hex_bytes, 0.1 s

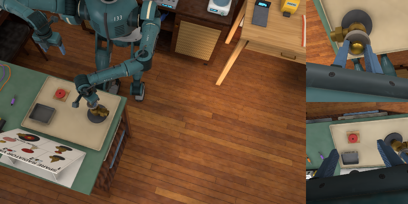R -452 982 702, 0 100 0, 99 0 -16, 80. L -285 1144 500, -1 100 0, -75 0 66, 31. Base. Camera 2121, 3 91 40, 100 -3 0

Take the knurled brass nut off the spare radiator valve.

800800800800800800459800805801802800714D76800800800
